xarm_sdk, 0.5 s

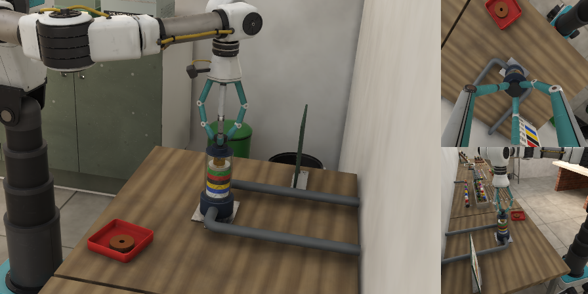R 603 -90 206, 0 0 -100, -24 97 0, 26, tips 0 -19 198, 18 9 199, -16 12 198. Base. Camera 918 -1272 739, -23 88 -41, 96 28 5
arm.set_servo_cartesian([603.1, -89.8, 205.7, 179.9, 0.1, -166.3])
arm.set_gripper_position(128)
arm.move_thumb(0.0, -19.0, 198.1)
arm.move_index(17.8, 8.6, 199.0)
arm.move_middle(-15.6, 12.4, 198.4)
base.move(0.0, 0.0, 0.0)

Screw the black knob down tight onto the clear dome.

arm.set_servo_cartesian([602.4, -89.5, 205.5, 179.9, 0.0, -170.6])
arm.set_gripper_position(164)
arm.move_thumb(0.0, 12.8, 185.2)
arm.move_index(-27.7, -8.4, 177.0)
arm.move_middle(19.7, -19.6, 177.4)
base.move(0.2, -0.2, 0.0)
